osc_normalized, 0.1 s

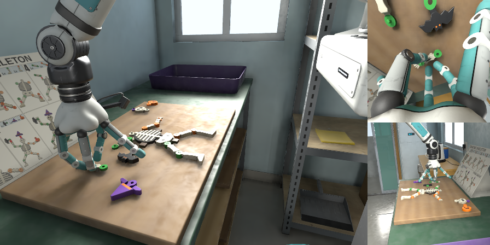R 630 189 47, 0 0 -100, -7 100 0, 20, tips 0 -18 145, 109 -36 132, 11 15 146, -11 15 146, -112 -37 130. Base. Camera 270 527 325, 33 -86 -39, -94 -35 -4

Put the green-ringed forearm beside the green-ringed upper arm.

[0.000, -0.001, -0.014, 0.000, 0.000, 0.000, 0.77, 0.000, 0.000, 0.000, -0.020, 0.006, 0.013, 0.000, 0.000, 0.000, 0.000, 0.000, 0.000, 0.010, 0.005, 0.009, 0.000, 0.000, 0.000]
